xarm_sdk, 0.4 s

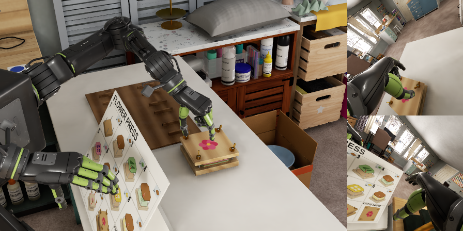R 451 -117 267, 36 21 -91, 78 46 42, 96, tips 15 -12 123, 21 106 124, 4 107 125, -13 107 122, -28 105 102. L 499 323 140, 13 -1 -99, -99 5 -13, 46, tips 15 -5 125, 16 -88 126, 7 -44 74, -10 -40 66, -21 -39 59. Base. Camera 918 -630 870, -39 75 -54, 90 44 -4
right.set_servo_cartesian([451.0, -117.4, 266.6, 155.0, 0.0, 120.6])
right.set_gripper_position(850)
right.move_thumb(15.0, -12.4, 122.8)
right.move_index(21.2, 105.9, 124.1)
right.move_middle(4.1, 106.6, 125.2)
right.move_ring(-12.7, 106.7, 121.7)
right.move_little(-28.0, 104.7, 101.9)
left.set_servo_cartesian([499.2, 322.8, 139.9, -172.7, 0.0, -92.9])
left.set_gripper_position(404)
left.move_thumb(15.2, -5.2, 124.7)
left.move_index(15.8, -87.9, 125.7)
left.move_middle(6.6, -43.8, 74.2)
left.move_ring(-9.7, -39.8, 65.6)
left.move_little(-21.1, -39.3, 59.2)
base.move(0.0, 0.0, 0.0)

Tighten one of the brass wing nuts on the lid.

right.set_servo_cartesian([450.4, -117.4, 266.8, 155.0, 0.0, 120.6])
right.move_thumb(14.3, -12.2, 123.3)
right.move_index(21.2, 106.0, 124.4)
right.move_middle(4.1, 106.4, 125.2)
right.move_ring(-13.0, 106.6, 121.8)
right.move_little(-28.7, 105.1, 101.9)
left.set_servo_cartesian([497.0, 321.2, 194.6, -156.7, -0.5, -90.2])
left.set_gripper_position(401)
left.move_thumb(15.2, -5.3, 124.7)
left.move_index(15.7, -88.1, 125.7)
left.move_ring(-9.8, -40.0, 65.3)
left.move_little(-20.9, -39.3, 60.1)
base.move(0.0, -0.1, 0.0)
